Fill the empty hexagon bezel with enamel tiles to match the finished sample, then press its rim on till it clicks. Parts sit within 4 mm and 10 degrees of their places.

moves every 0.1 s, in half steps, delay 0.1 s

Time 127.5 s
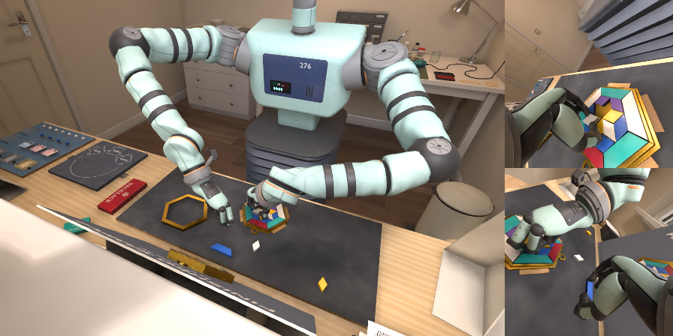C536 R483624361503600497567496426014t514521590i514558592m505537562e427537423 L506633377496600501560503420006t515475590i515450592m505462552e589573356

Lt500503500i500498500
Lt500503500i500498500
Lt499504501i499497501
Li499497500
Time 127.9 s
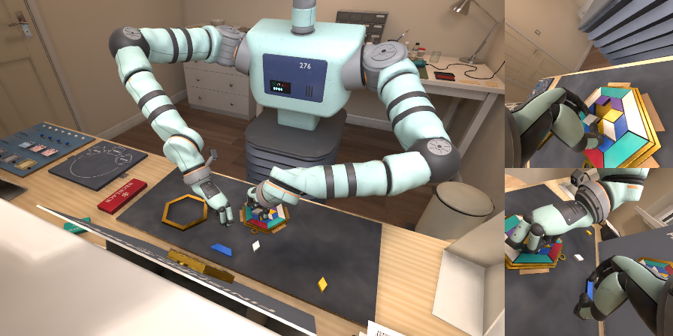C536 R483624361503600497567496426014t514521590i514558592m505537562e427537423 L505633377496600501560503420010t515478590i515448591m505462552e589573356

Lt499503501
hold
Lt500502501
hold
Li500501500
R504496503 L503498501t500502502
R509496500 L503488501
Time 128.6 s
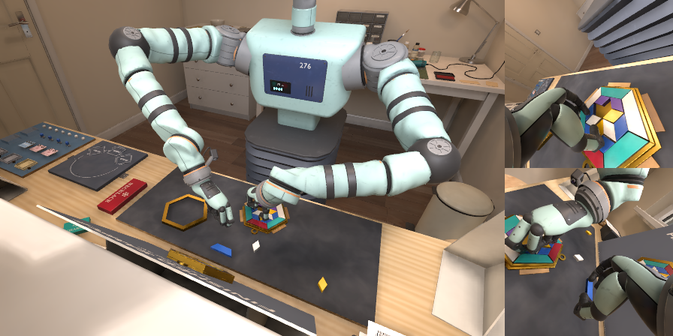C536 R483624361503600497567496426014t514521590i514558592m505537562e427537423 L505633377496600501560503420013t514480590i515446591m505462552e589573356

R516494496 L504476500502498499500t500499501i500498501m500501510
R525492492 L512464485502488499500t500497499
R533490490501498502500 L525458465500474500500
R537490488 L542460441500458500500i500499500
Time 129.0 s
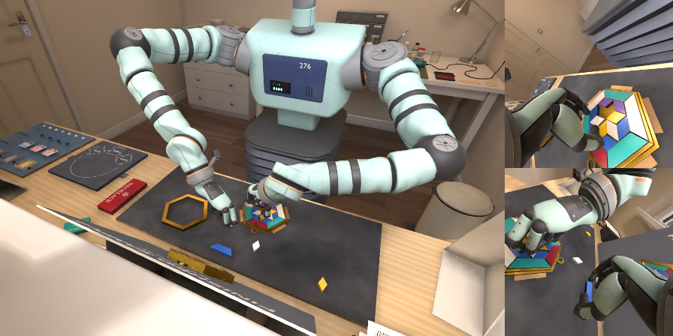C536 R486623359503600497568496426014t514521590i514558592m505537562e430537420 L507628375497600502566503425012t514479591i515444592m506463561e595568355

R537492485 L556466420500446500500t500501500i500498500
R539494484 L565476406502436499500t500501500
R537496485 L568486400502432499500
R535500485 L569494397500430500500e568470519
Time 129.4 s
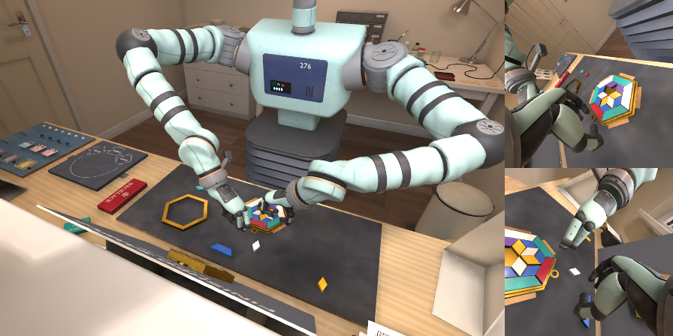C536 R495622355502600498568497427014t514521590i514558592m505537562e436537415 L520622356496600501592504460013t514479591i515443592m505463562e614561358

R536502486 L568502400500430500500t500501500i500499500e554470517
R534504487 L562506410500438500500
R529504490 L551508424500448500500
R520502494 L538508442499460498500
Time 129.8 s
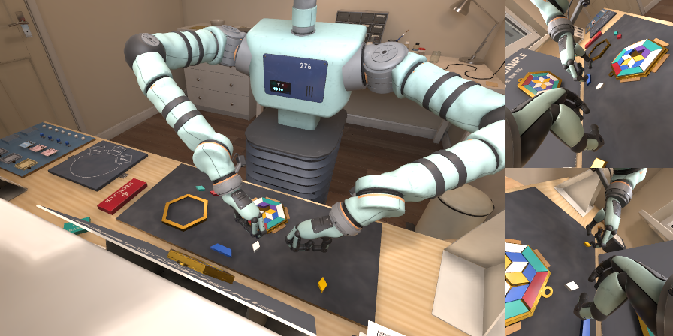C536 R502623351502600498568497427014t514521590i514558592m505537562e441540411 L535623334496600500600504509014t514479591i515442592m505463562e624555362

R512500496 L524504463499472498500
R509500500 L514500479500484500500
L507500492498492501500
L501498497497496499500
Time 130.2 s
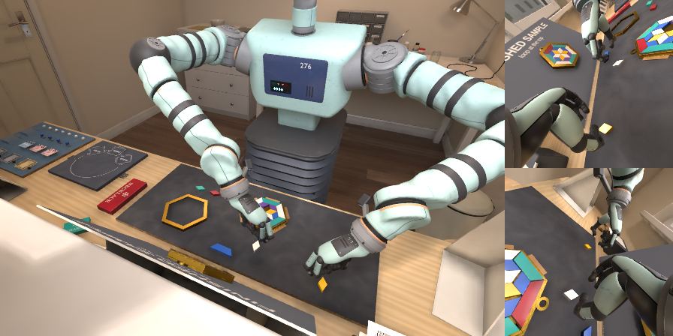C536 R505624350502600498568497427014t514521590i514558592m505537562e443540410 L540624326496600500596504527014t514479591i515442592m505463562e625555362

R499496503
L499496503
L499498503500500500500
hold
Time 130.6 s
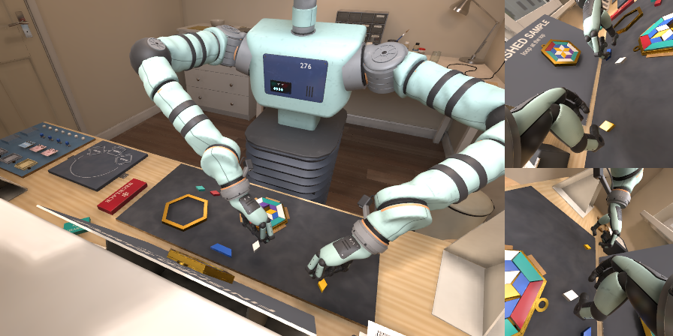C536 R505624350502600498568497427014t514521590i514558592m505537562e443540410 L540624326497600499596504529014t514479591i515442592m505463562e625555362

hold
L500496504
hold
L499496503
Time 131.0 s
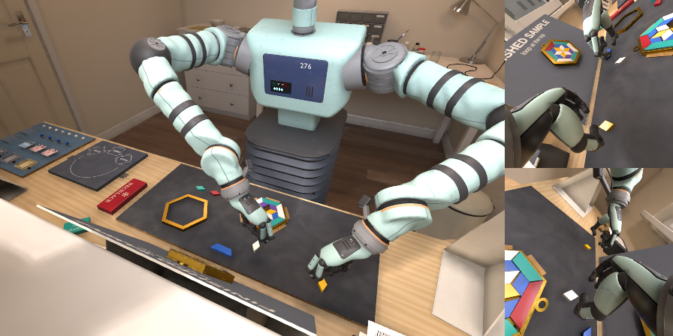C536 R505624350502600498568497427014t514521590i514558592m505537562e443540410 L540624326497600499596504529014t514479591i515442592m505463562e625555362

R498498505
hold
hold
hold
R500514504
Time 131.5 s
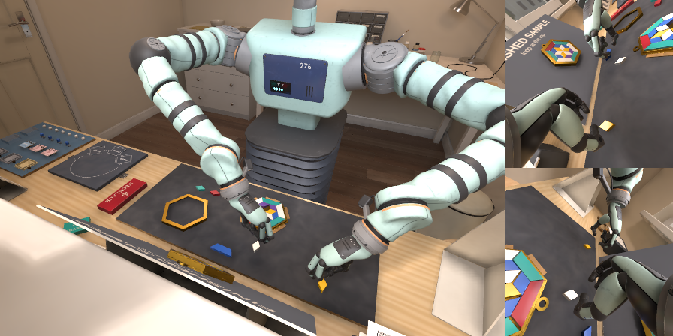C536 R505624350502600498568497427014t514521590i514558592m505537562e443540410 L540624326497600499596504529014t514479591i515442592m505463562e625555362

R500532504
R499536503
R500536504
R500528504
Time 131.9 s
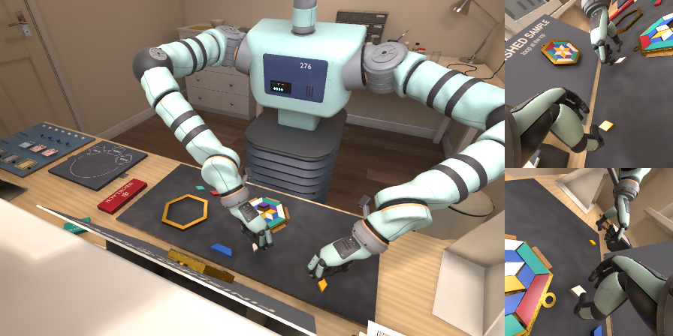C536 R505632350502600498568497427014t514521590i514558592m505537562e444547409 L540624326497600499596504529014t514479591i515442592m505463562e625555362

R500518504t500503500i500497500e507516496
R500510504t501505500i501495500e507508496
R500504504i501495500e505506497
Ri500495500e504504498
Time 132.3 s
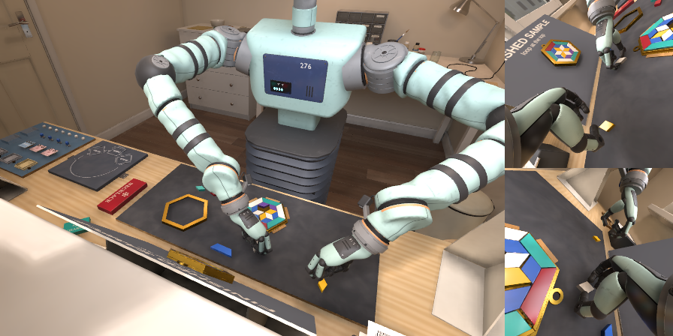C536 R505636350502600498568497427009t515524590i515554592m505537562e444549409 L540624326497600499596504529014t514479591i515442592m505463562e625555362

R500498504i500495500
Rt500502500i500498500
Rt499499500i500498499
Rt500501499i501496498m500500498
Rt500504498i501494497m500500497
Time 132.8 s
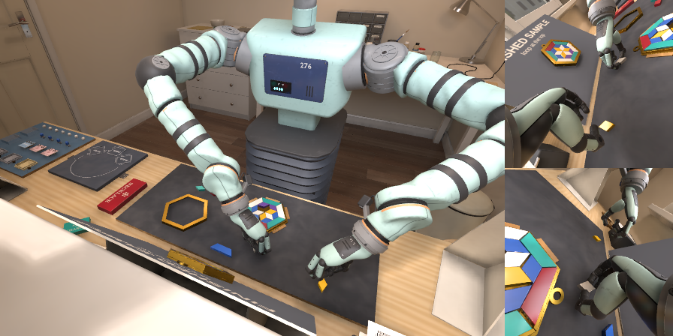C536 R505636350502600498568497427007t514525590i515552592m505536562e444550409 L540624326497600499596504529014t514479591i515442592m505463562e625555362

hold
Rt501506498i501494498m501500497
hold
Rm500500497
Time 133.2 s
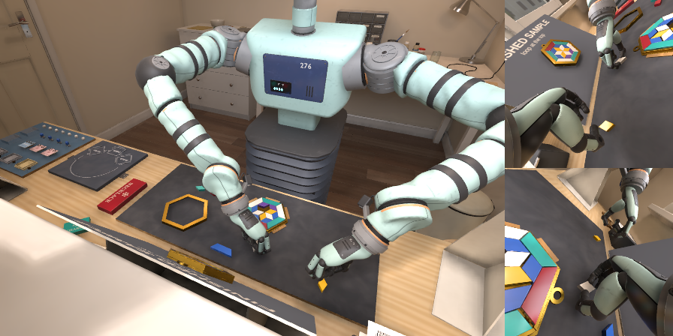C536 R505636350502600498568497427006t515525590i515551592m505537558e444550409 L540624326497600499596504529014t514479591i515442592m505463562e625555362

Ri501494497
L497496504
Rm500500498
hold
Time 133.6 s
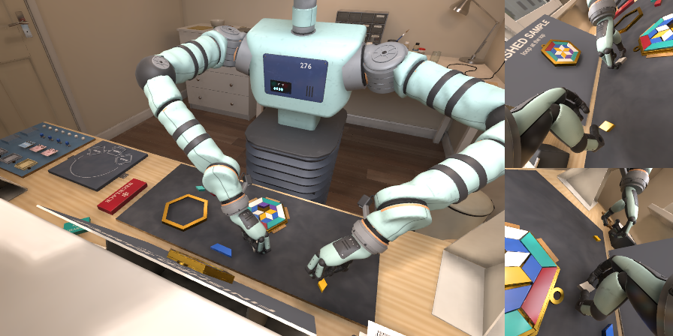C536 R505636350502600498568497427006t515525590i515550592m505537555e444550409 L540624326497600499596504529014t514479591i515442592m505463562e625555362

hold
R502484504m500501498
R502472508
R506466524500504500500
R510464546500508500500
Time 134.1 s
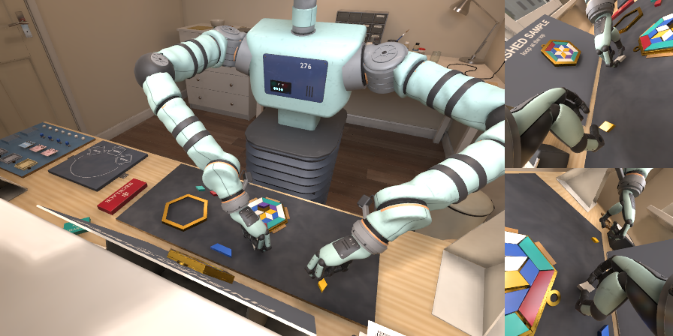C536 R505632351502600498568497427006t515525590i515550592m505537553e442547410 L540624326497600499596504529014t514479591i515442592m505463562e625555362

R516468575500510500500 L498494505
R522474592500512500500
R523480594500514500500
R521484586500514500500
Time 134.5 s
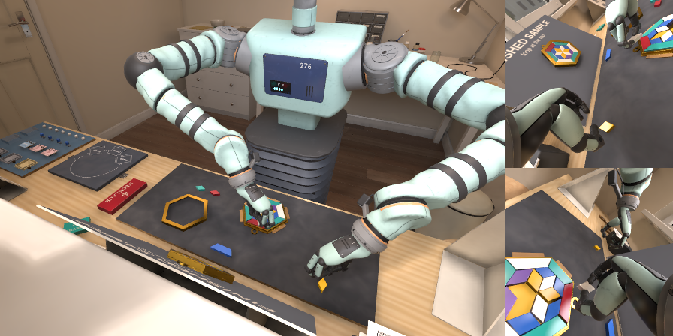C536 R509626367502600497561497421006t515525590i515550592m505538553e433552417 L540624326497600499596504529014t514479591i515442592m505463562e625555362

R516490566500510500500
R510494546502506499500
R507496530502504499500
R504496516
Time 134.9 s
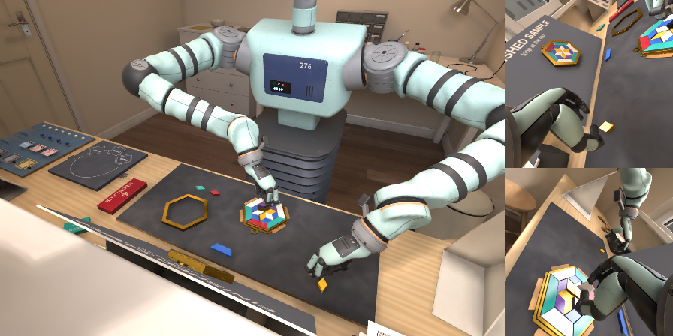C536 R512624380502600497555496417006t515525590i515550592m505538553e430556419 L540624326497600499596504529014t514479591i515442592m505463562e625555362

R502496508
hold
hold
hold
hold
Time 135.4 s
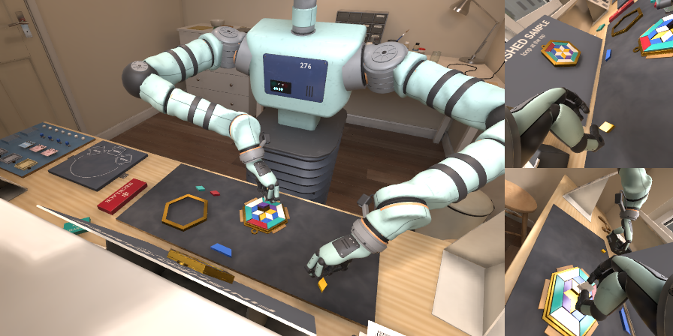C536 R512624381502600497555496416006t515525590i515550592m505538553e430556419 L540624326497600499596504529014t514479591i515442592m505463562e625555362

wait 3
R500514500489498505500 L498514501
R498530501480496510500 L498532501
R499534503475496513500e506546504 L499538503
R499528503475498513500 L499534503
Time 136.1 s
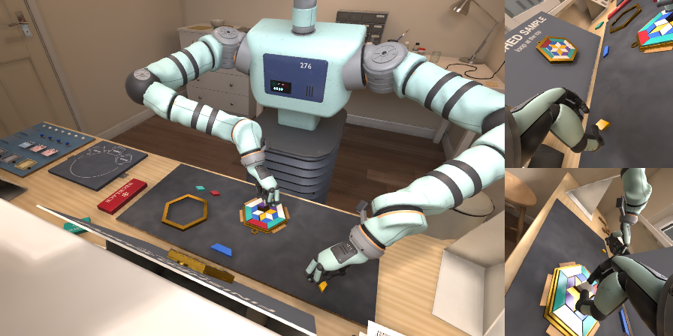C536 R512629381496599485557490419006t515525590i515550592m505538553e432563420 L539630326497600499596504529014t514479591i515442592m505463562e624558362

R500518504484500508500 L501528502
R500510504 L499518503t500497500i500503500
R503504505 L499510503t500495500i500506500
R502500508 L499504503
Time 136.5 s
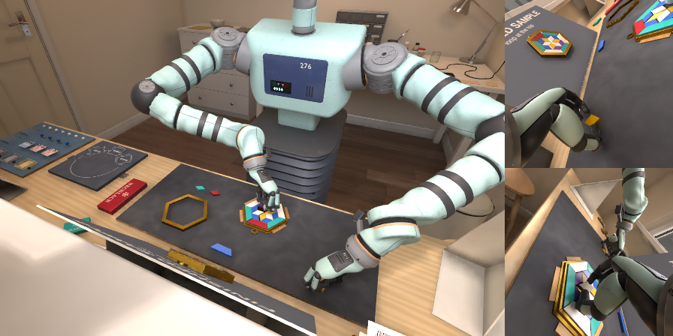C536 R512633381492597478558486419006t515525590i515550592m505538553e433568421 L540635326497600499596504529011t514477591i515444592m505463562e623561362

R502500508 L499500503i500506500
hold
R499500503509500495500 Lt500502499i500501499
R498502501520500490500 Lt500500499i500503498m500500499
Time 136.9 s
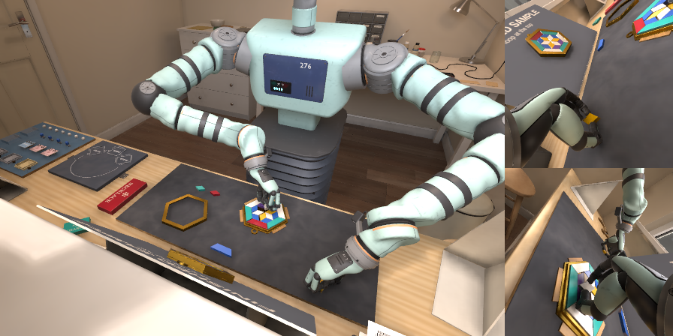C536 R512633382493598481557488419006t515526590i515551592m505538553e432567421 L539636326497600499596504529007t514476591i515448592m505463562e623562362

R497502499523500488500 Lt501497498i501505497m500500497
R497500499523498488500t501504499i501495498 Lt501495498
R498500501514500493500t500501500i500498500 Lm500500497
Rt500499500i500501500 Lt500494498i501506498m500500497
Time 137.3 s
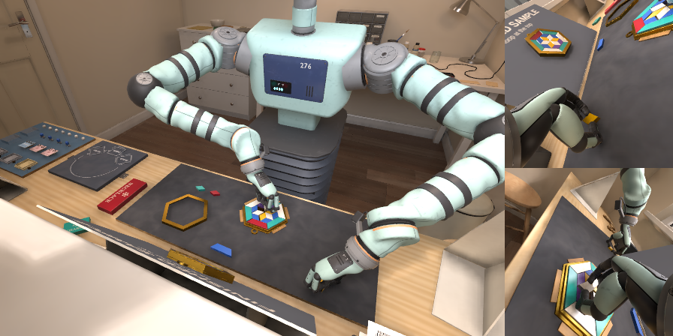C536 R512633382501600496557496418006t515525590i515551592m505538553e432562420 L540636326497600499596504529006t515475590i515449591m506463559e623562362

Ri500502500
Rt500498500i500503500 Lm500500497
Rt499497500i499503500
hold
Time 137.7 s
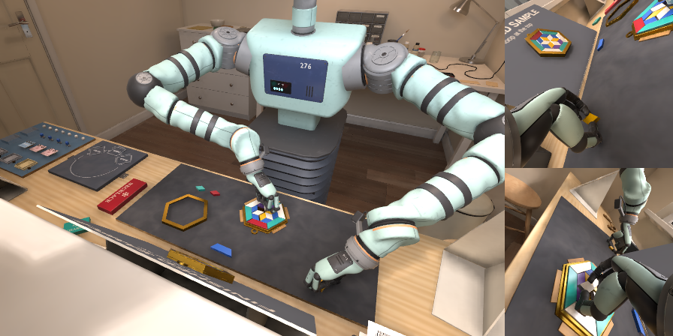C536 R512633382501600496557496418009t515524590i515553591m505538553e432562420 L540636326497600499596504529006t515475590i515450592m506463556e623562362

Rt499497500 Lm500500498
Ri500502501
hold
Lm500499498
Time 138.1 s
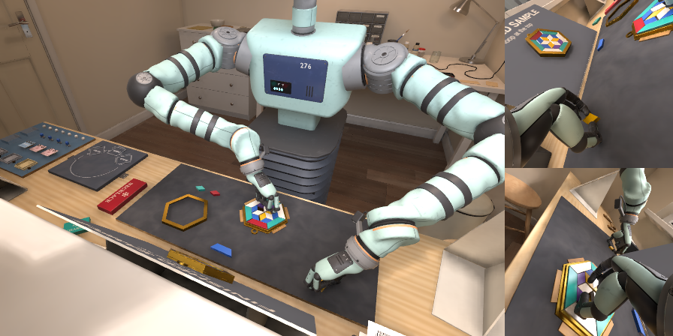C536 R512633382501600496557496418012t514521589i515554591m505538553e432562420 L540636326497600499596504529006t515475590i515449592m506462553e623562362

hold
Ri500501502
R500498500t501500501 L499494503
R500488500 L499484503
R496476502t500502500i499502501 L498472505500498500500
R480464506t500502500i499502500m500499503 L491466518500492500500
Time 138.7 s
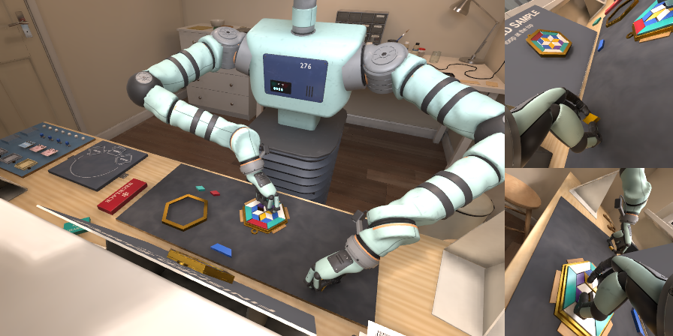C536 R512632381501600496557496418013t514521590i515555593m505538553e431560420 L539634326497600499596504529006t514475590i515450592m506462552e623560362

R461458507i500501499m500499506e470448520 L481466537500486500500
R434460507502498499500m500499506 L469472558502478499500
R411466510i500500499m500500505 L460480576502472499500
R397476510m500500504 L451484585500466500500
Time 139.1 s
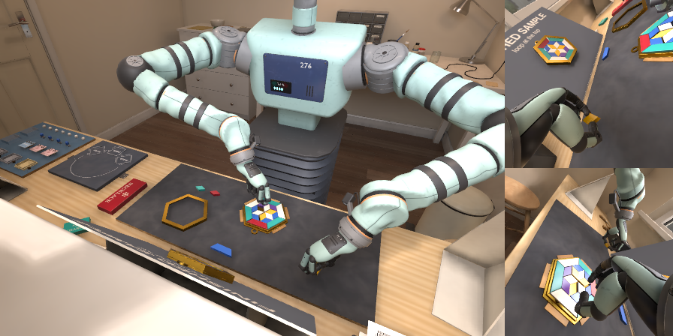C536 R501624382501600496558496418011t514523590i515556592m505536559e421549429 L535628335497600499591503541006t514474590i515450592m506462552e624559362

R390484509t500499500 L447486590500460500500
R386490511 L448488592500460500500
R386496511502500499500 L448490592500460500500
R388502510e489444544 L449492593500460500500
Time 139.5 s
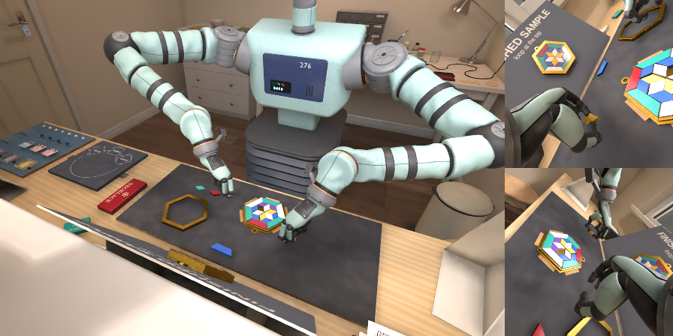C536 R476621384502600496558496419012t514522590i514556592m505536562e412538445 L523626355498600498575503566006t514474590i515450592m506462552e613572360

R393506510e501436524 L451494593500460500500
R403508509 L455494584500464500500
R416508507 L461494574499470498500e400548511
R437504505 L472494555499478498500
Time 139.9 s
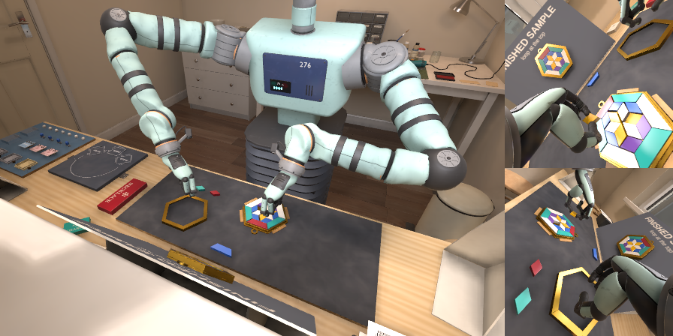C536 R453623386503600496558496418012t514522590i514556592m505536562e414524447 L512624374497600498554503584006t514474590i515450592m506462552e591585362

R459502503m500500501 L482496536499486498500
R479500502e511488486 L491496522500492500500
R490498503e504498494 L497498513500496500500
R497498504e502502495 L499498507
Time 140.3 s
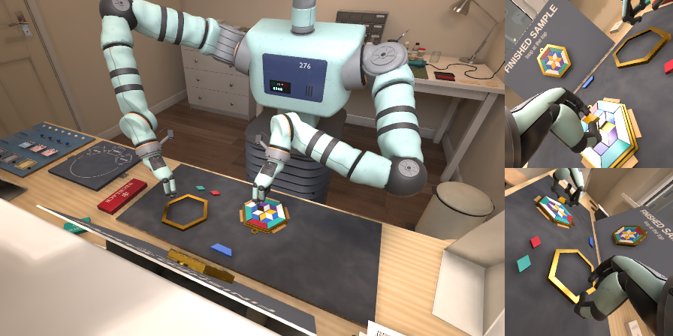C536 R444624386502600497558496418012t514522590i514556592m505536562e416520445 L508624381498600497545504589006t514474590i515450592m506462552e583588364

Re502502495
L503498501500498500500
hold
hold
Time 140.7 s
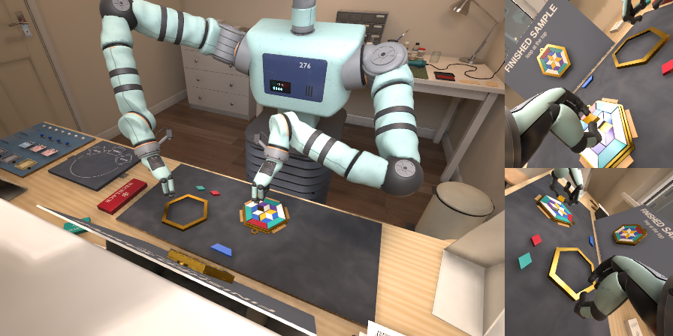C536 R444624386502600497558497418012t514522590i514556592m505536563e416521445 L508624381498600497544504590006t514474590i515450592m506462552e582589364

hold
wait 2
R504498500 L504496500
hold
hold
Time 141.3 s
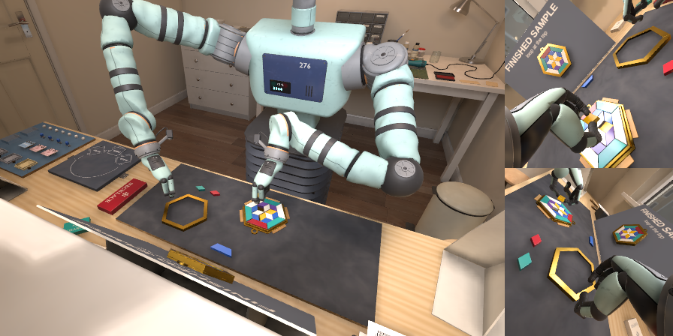C536 R444624386502600497558497418012t514522590i514556592m505536563e416521445 L508624381498600497544504590006t514474590i515449592m506462552e583589364

hold
L504514500492496493500
L504530498481492485500
L503532501476492483500
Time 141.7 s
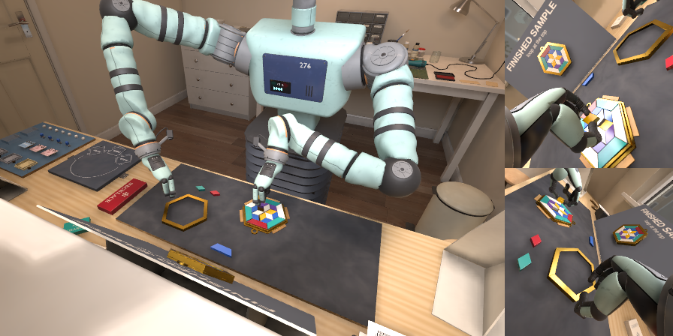C536 R444624386502600497558497418012t514522590i514556592m505536563e416521445 L509628380504599490542507591006t514474590i515450592m506462552e580591366

L502526504476496483500
L502518504486498489500e480512513
L502510504
L500502504
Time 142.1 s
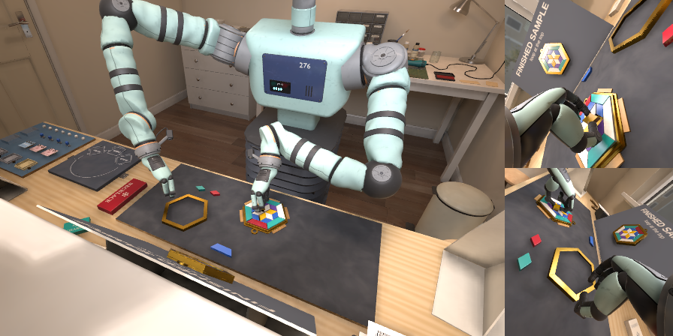C536 R444624386502600497558497418012t514522590i514556592m505536563e416521445 L509633380513597479540514590006t514474590i515450592m506462552e576595370

L498498505
L498498505t501496499i501507497
L500498504501500502500
L504500503508500507500
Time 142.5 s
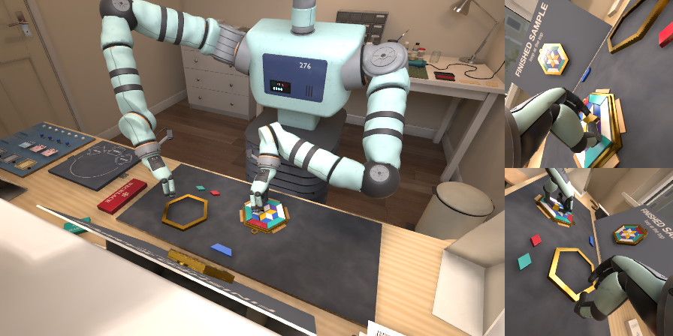C536 R444624386502600497558497418012t514522590i514556592m505536563e416521445 L508633381512597480540514590006t514474590i515450592m506462552e575595370

L504500500518500513500
R503496501 L504502500522500516500
L504502500521502514500t501497499i501505497
L503500501513502509500t500499499i500502499
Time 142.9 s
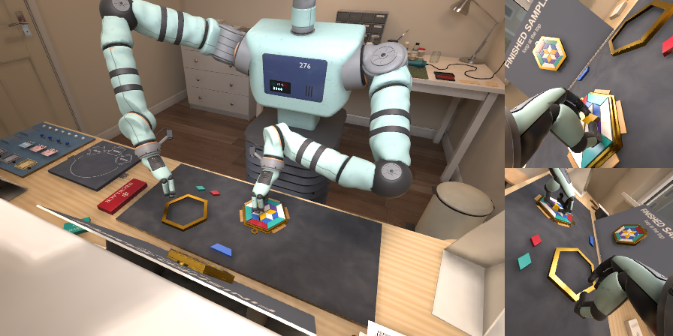C536 R444624386502600497558497418012t514522590i514556592m505536563e416521445 L509633381502600494540505592006t515475590i515450592m506462552e581591366

Lt499500500i500499500
Lt500501500i500498500
Lt500503500
Lt500503500i500497501
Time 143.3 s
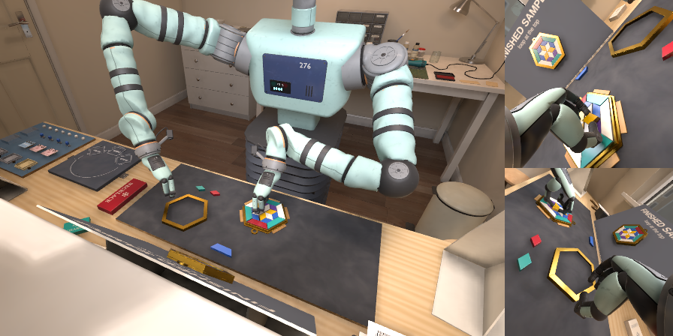C536 R444624386502600497558497418012t514522590i514556592m505536563e416521445 L508633381501600496540503592008t515476590i515448591m506462552e582591366

Lt499503500i499497501
Lt499503500i499497501
Li499497501
hold
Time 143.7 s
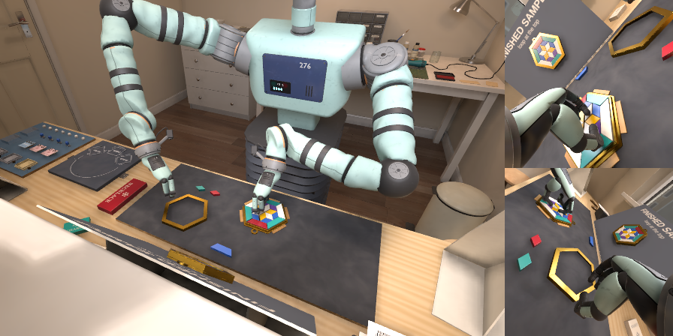C536 R444624386502600497558497418012t514522590i514556592m505536563e416521445 L508633381501600496540503592013t514479589i515446591m506462552e582591366

Lt500500501i499497501
hold
Lt500499500
Li499498502
L502490499
L502478499
L493468499500508500500t501499501i500499500m500501502
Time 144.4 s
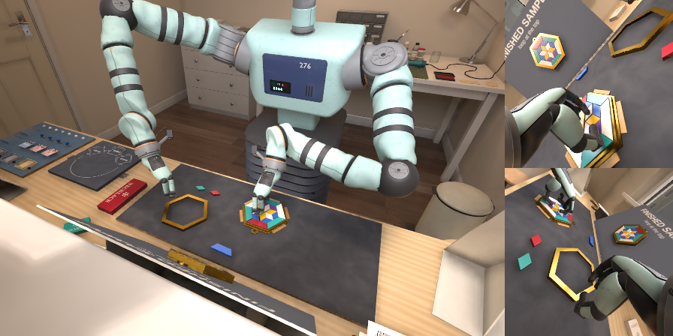C536 R444624386502600497558497418012t514522590i514556592m505536563e416521445 L508632381501600496540503592013t514478590i514444593m506462552e581590365

L479458499500518500500i500500499m500501505e488466481
R503496501503500501500 L461458495503530501500m500500506e484456477
L446462491503544501500m500500505e486454478
R503496501501498502500e502502495 L434472489502554499500i500500499m500500505
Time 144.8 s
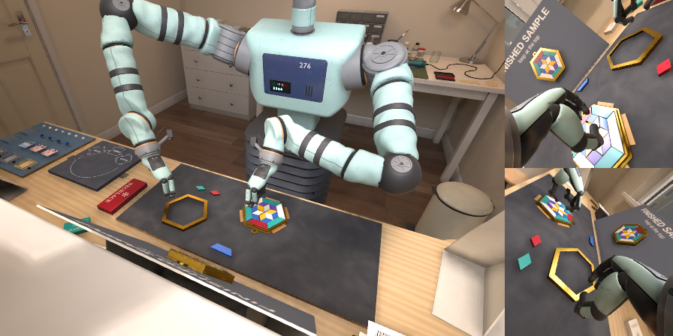C536 R444624386502600498558498418012t514522590i514556592m505536563e417520444 L502624380500600497556502583012t515478591i514443592m506463558e578582361

Re499504498 L427480488503560501500
L425490489503562501500
R503498501503500501500 L424498487503564501500m500500501
Re504498491 L429504489503558501500
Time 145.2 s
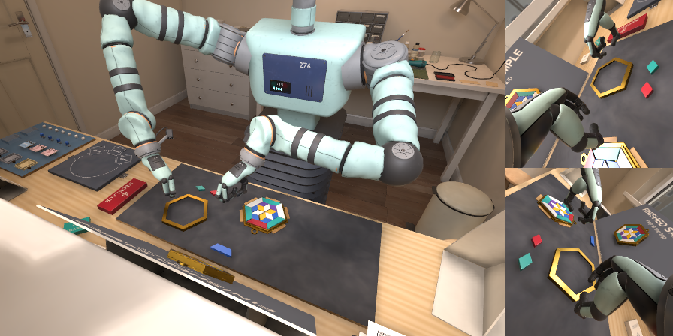C536 R444624387501600499558498419012t514522590i514556592m505536563e418520444 L485621378501600499587500550012t515477591i514443591m506463562e573575359

L440508488502550504500
R501496502 L453506492502540504500
L468504494501528502500
L480502497501518502500
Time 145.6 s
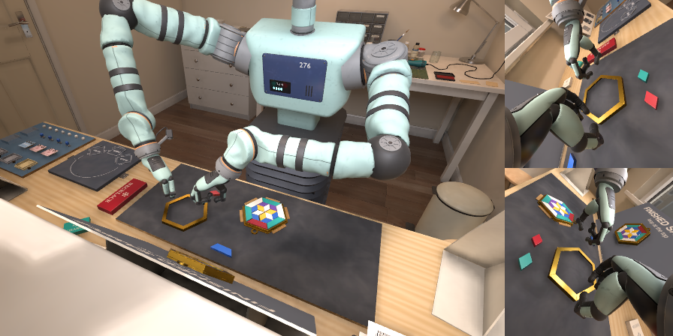C536 R444624386501600500558499419012t514522590i514556592m505536563e417520444 L472623375501600500599499517012t515477591i514443591m506463562e566573360

L491500500501510502500
L498498501
hold
hold
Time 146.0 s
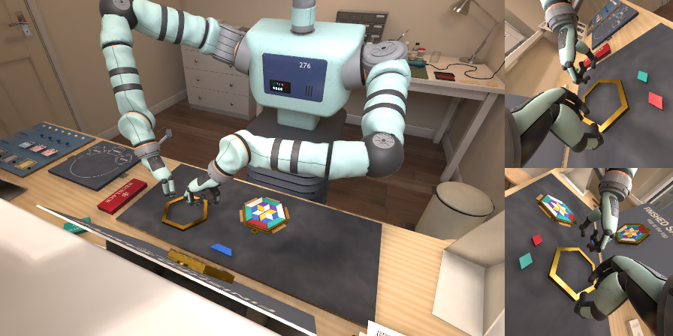C536 R444624386501600500558499419012t514522590i514556592m505536563e417520444 L470624375500600500599500510012t515477591i514443591m506463562e565573360

R503514501501500502500 L501514502
R503530501 L501532502
R503536501 L503536501500502500500
R501534502 L503534501
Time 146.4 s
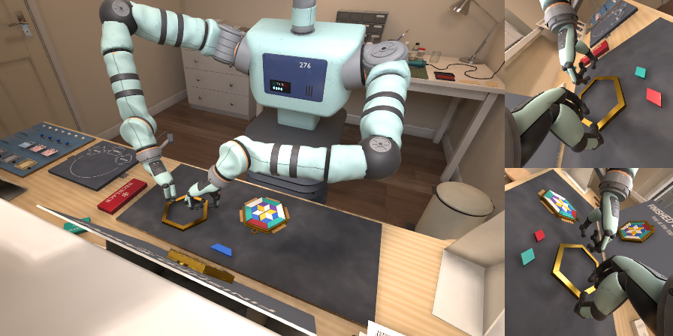C536 R444630386500600500559500419012t514522590i514556592m505536563e416525443 L470630375500600500600500510012t515477591i514443591m506463562e565576362

R502526504 L501526502
R504518503t500502500i500497500 L503518501t500497500i500503500
R503510501t500505500i500495500 L503510501t500495500i501505500
R503502501 L503504501
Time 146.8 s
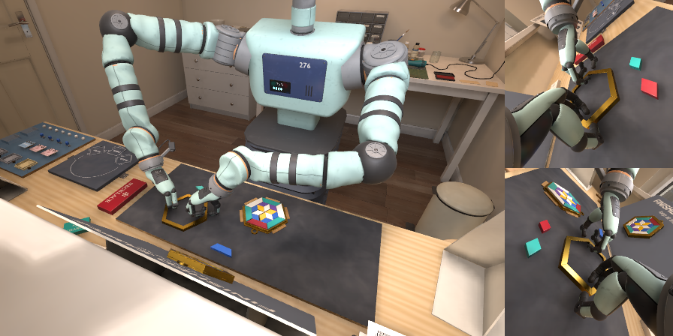C536 R444635386500600500559500419009t514524590i515554592m505536563e414531443 L470635375500600500600500510008t515475591i515446592m506463562e565579363

Ri501495500 Li501505500
Ri501495500 L503498501i500505500
R503498501t500501500i500495500 Lt499504499i500505500
Rt500502500i500495500 Li501505500
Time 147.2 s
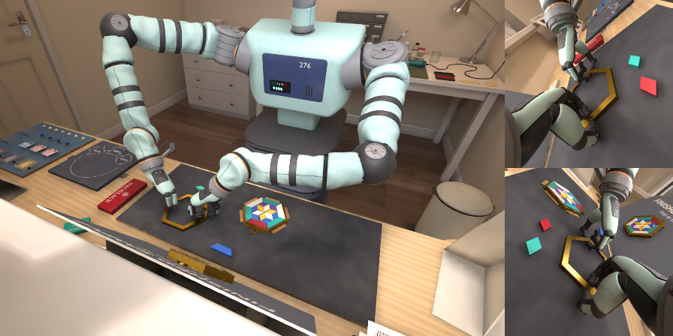C536 R444635386500600500558500419003t514527590i515548592m505536563e414531443 L470635375500600500600500510004t515474591i515452592m506463562e565579363

Rt501500500i500495499 Lt500503500i501505500
Ri500498498m500500499 Lt501500500i500501499
Rt501502498i501496497m500500498 Lt501496499i500502498m500500499
Rt500504498m500500497 Lt500495498i500503497m500500497
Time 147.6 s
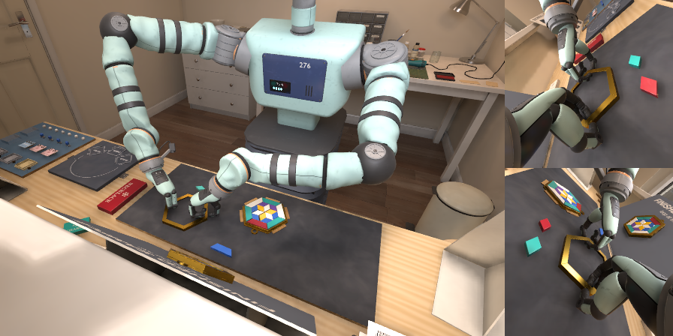C536 R444635386500600500558500419002t515527590i516546591m505536562e414531443 L470635375500600500600500510004t515475590i516454591m506463562e565579363

Rt500505498i501495498m500500497
Rm500500497 Lt500496499i501504498m500500497
Rm500500497 L503494501499500503500m500500497
R504488503493500495500 L503486501498500510500i501504499
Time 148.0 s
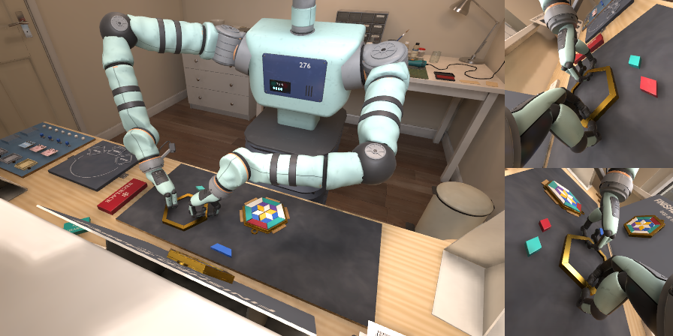C536 R444635386500600500558500419000t515528589i516546592m505536558e414531443 L470635375500600500600500510002t515473590i516455591m506463558e565579363

R504478503487500491500m500500497 L504478503499500516500t501496499i501505498m500500497
R501472502487500491500 L504474503499500516500
R504470503489500492500 L505472502497500513500t501495499m500500498
R517472503m500500498 L519472502499500507500m500500498
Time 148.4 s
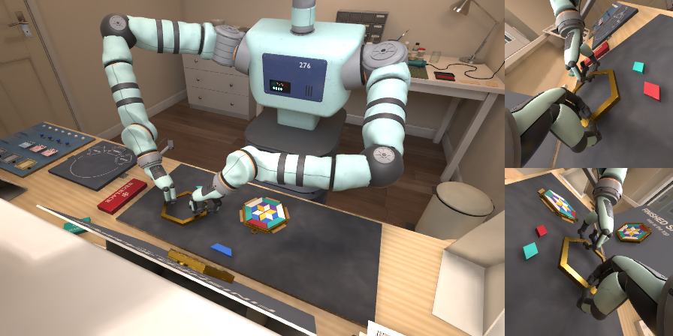C536 R444630386507599491558489419000t515528590i516546592m505536555e411532451 L470630375489599498599511510002t515473590i516455591m506463555e570581363

R534476501 L534474501
R555478499 L555480499
R573482499m500501499 L573484499e564486481
R585484499 L582486498
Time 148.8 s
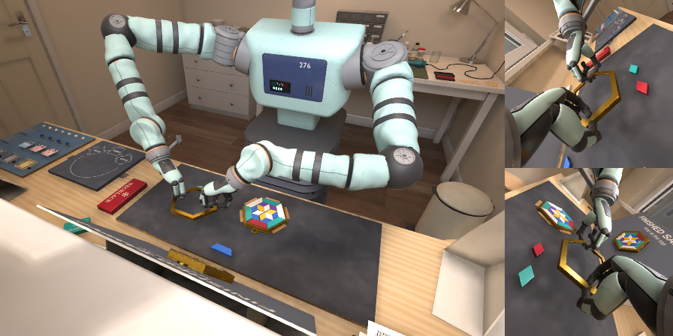C536 R456626386507599491558489419001t515528590i516546592m505537553e410535453 L481626374487599498599513510001t515473591i516455592m506463554e581579359

R589488499e495552491 L589488497
R591492498497500499500e503550476 L591492498
R592496500e510552466 L591498498502502499500
R592500500 L591502498
